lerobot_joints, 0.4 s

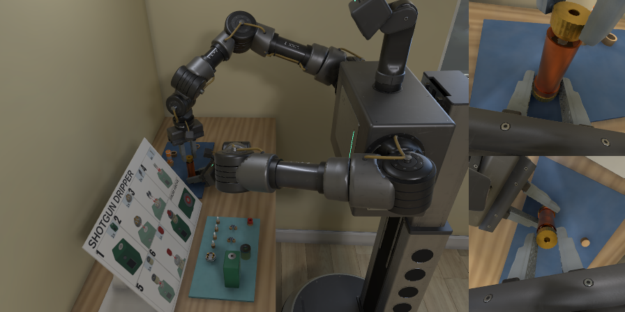R joints 114 12 -131 82 -58 28 -144, 604 -171 119, 0 0 -100, 83 55 0, 26. L joints 82 -15 -116 78 -39 -62 -31, 600 -171 28, 84 -28 -47, -32 -95 -1, 33. Torso joints 724. Base. Camera 363 850 854, 7 -81 -58, -100 -5 -4
{"right_j1.pos": 113.6, "right_j2.pos": 11.5, "right_j3.pos": -130.6, "right_j4.pos": 81.7, "right_j5.pos": -57.8, "right_j6.pos": 27.8, "right_j7.pos": -143.8, "right_grip.pos": 24, "left_j1.pos": 81.6, "left_j2.pos": -15.4, "left_j3.pos": -116.1, "left_j4.pos": 77.9, "left_j5.pos": -38.5, "left_j6.pos": -61.9, "left_j7.pos": -30.8, "left_grip.pos": 30, "t1.pos": 724.4, "forward.pos": 0.0, "left.pos": 0.0, "turn_left.pos": 0.0}

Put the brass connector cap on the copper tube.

{"right_j1.pos": 112.9, "right_j2.pos": 11.5, "right_j3.pos": -130.7, "right_j4.pos": 81.5, "right_j5.pos": -57.5, "right_j6.pos": 27.3, "right_j7.pos": -143.7, "right_grip.pos": 19, "left_j1.pos": 81.6, "left_j2.pos": -15.4, "left_j3.pos": -116.2, "left_j4.pos": 77.8, "left_j5.pos": -38.2, "left_j6.pos": -61.7, "left_j7.pos": -30.8, "left_grip.pos": 26, "t1.pos": 724.3, "forward.pos": 0.0, "left.pos": 0.0, "turn_left.pos": 0.0}
